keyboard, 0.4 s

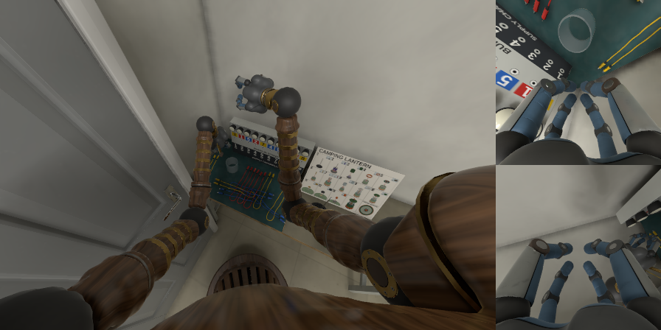R -10 384 651, -42 37 83, -63 53 -56, 38, tips 0 -29 179, 29 0 179, 0 28 179, -28 0 179. L -157 760 695, 12 91 41, -43 42 -80, 19, tips 0 19 179, 19 0 179, 0 -19 179, -19 0 178. Base. Head -10 54. Camera 946, 0 81 58, 100 0 0

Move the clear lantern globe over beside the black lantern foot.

R> f89 s18 k13 e4 l1 z10 thumb 0 -5 0 index 5 0 0 middle 0 5 0 ring -5 0 0 L> a11 f38 w15 i1 e14 j6
